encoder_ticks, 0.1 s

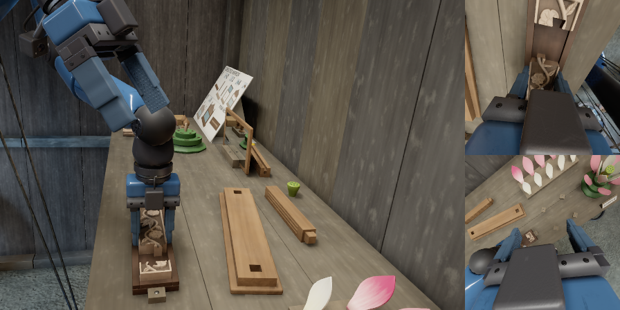R joints 10 -9 142 0 -98 0, 439 -279 329, 56 -10 -82, -17 -98 0, 94. L joints -41 17 63 0 -80 -34, 416 -76 35, 0 0 -100, -97 -26 0, 51. Torso joints 845. Base. Camera 543 -712 423, 2 95 -31, 100 0 8
2163,1943,3662,2049,935,2048,94,1582,2236,2765,2048,1142,1662,51,845,0,0,2048

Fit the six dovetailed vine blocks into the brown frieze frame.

2163,1944,3661,2049,934,2048,94,1582,2238,2757,2048,1149,1661,41,845,0,0,2048
